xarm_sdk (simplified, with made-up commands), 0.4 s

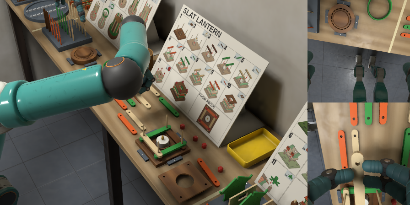R 514 -221 111, 0 0 -100, 99 -12 0, 10, tips 0 -15 129, 12 13 130, -12 13 130. L 509 129 263, 0 0 -100, 0 -100 0, 126, tips 0 75 145, 12 -74 147, -12 -74 147. Base. Camera -110 -1078 953, 49 60 -64, 77 -63 0
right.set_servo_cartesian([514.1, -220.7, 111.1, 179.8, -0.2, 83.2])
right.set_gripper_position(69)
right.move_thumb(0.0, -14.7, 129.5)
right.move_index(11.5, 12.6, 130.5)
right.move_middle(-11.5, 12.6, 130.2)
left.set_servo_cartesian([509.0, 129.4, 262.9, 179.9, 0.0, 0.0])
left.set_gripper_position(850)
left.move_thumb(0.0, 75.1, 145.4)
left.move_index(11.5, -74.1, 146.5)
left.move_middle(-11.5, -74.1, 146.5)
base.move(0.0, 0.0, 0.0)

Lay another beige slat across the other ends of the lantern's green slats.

right.set_servo_cartesian([553.5, -327.1, 108.5, 179.7, 0.1, 83.1])
right.set_gripper_position(0)
right.move_thumb(0.0, -11.4, 127.4)
right.move_index(11.5, 10.6, 129.5)
right.move_middle(-11.5, 11.6, 130.2)
left.set_servo_cartesian([509.0, 129.5, 262.6, 180.0, 0.0, 0.0])
